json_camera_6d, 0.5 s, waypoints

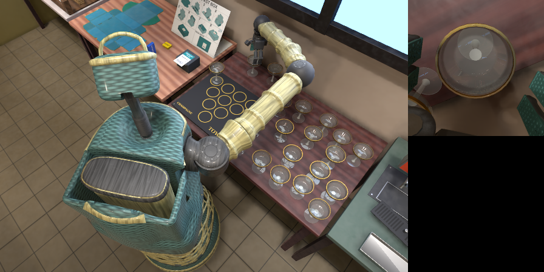R 317 -487 1637, 2 52 85, -4 -85 53, 112. Base. Camera 1279, -3 -53 -85
{"arm": {"position": [0.317, -0.487, 1.637], "rotation": [-0.999, 0.048, -0.006, -0.044, -0.850, 0.525], "gripper": 0.112}, "base": [0.000, 0.000, 0.000]}

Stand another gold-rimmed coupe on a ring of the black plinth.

{"arm": {"position": [0.317, -0.467, 1.668], "rotation": [-0.999, 0.047, -0.006, -0.044, -0.850, 0.525], "gripper": 0.112}, "base": [0.000, 0.000, -0.001]}
